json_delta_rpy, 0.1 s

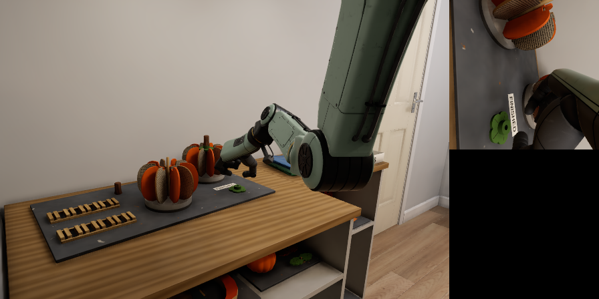R 633 -229 62, 34 -41 -85, 77 64 0, 19, tips 22 29 129, 23 81 130, 8 52 89, -13 49 79. Base. Camera -109 386 386, 77 -59 -24, -60 -80 2

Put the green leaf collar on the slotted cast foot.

{"arm": {"position": {"x": 0.4, "y": -0.2, "z": -2.2}, "grip": 0.15, "thumb": {"thumb_x": 0.0, "thumb_y": 1.3, "thumb_z": -0.5}}}
